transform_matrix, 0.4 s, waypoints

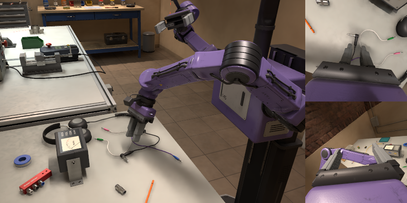R 378 -62 447, 61 79 -7, 73 -60 -33, 94. L 534 20 75, 37 15 -92, 38 -93 0, 27. Base. Camera 692 800 610, -25 -86 -45, -96 27 2
right matrix: 0.301 0.735 0.608 0.378 -0.143 -0.595 0.791 -0.062 0.943 -0.325 -0.074 0.447; gripper: 0.094
left matrix: 0.851 0.376 0.366 0.534 0.346 -0.926 0.149 0.020 0.395 0.000 -0.918 0.075; gripper: 0.027
base: 0.000 0.000 0.000

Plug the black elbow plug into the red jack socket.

right matrix: 0.300 0.735 0.608 0.378 -0.143 -0.595 0.791 -0.062 0.943 -0.325 -0.074 0.447
left matrix: 0.854 0.376 0.360 0.555 0.347 -0.927 0.144 0.029 0.387 0.002 -0.922 0.020; gripper: 0.024
